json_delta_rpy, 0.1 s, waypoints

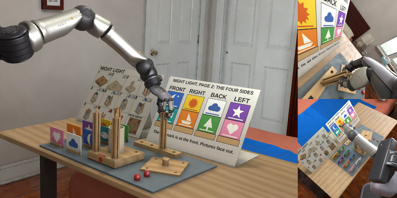R 422 -559 155, 0 -1 -100, -43 -91 0, 16, tips 13 24 104, 20 52 106, 6 52 106, -8 34 52. Base. Camera -1076 -964 526, 94 29 -20, 31 -95 4

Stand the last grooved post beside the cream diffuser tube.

{"arm": {"position": {"x": 0.0, "y": 0.0, "z": 30.0}, "grip": 0.01, "thumb": {"thumb_x": 0.7, "thumb_y": 8.0, "thumb_z": -1.7}, "index": {"index_x": -0.6, "index_y": -4.4, "index_z": -1.1}, "middle": {"middle_x": -0.6, "middle_y": -4.3, "middle_z": -1.6}, "ring": {"ring_x": 0.0, "ring_y": 0.0, "ring_z": -2.3}}, "base": {"forward": 0.5, "left": 0.6, "turn_left": 0.1}}
